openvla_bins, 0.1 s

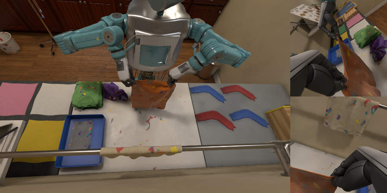R -57 -70 632, 34 38 86, -11 92 -37, 0, tips 13 43 124, 22 49 125, 4 47 126. L 134 -70 648, -10 45 89, 93 -29 25, 0, tips 13 -42 124, 21 -47 125, 5 -48 125. Base. Camera 905, 9 -45 -89

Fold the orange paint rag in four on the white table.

128 132 131 130 127 130 1 128 128 128 128 128 128 128 128 128 127 132 131 128 128 129 0 128 128 128 128 128 128 128 128 128 128 128 128
